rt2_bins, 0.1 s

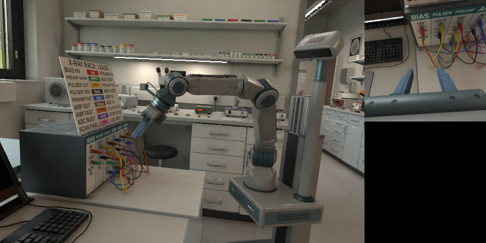R 674 184 255, 54 -21 -82, -37 -93 -1, 50. Base. Camera 712 1079 439, -21 -97 -15, -98 21 6

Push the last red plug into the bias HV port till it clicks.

0 124 129 129 128 128 128 140 128 128 128
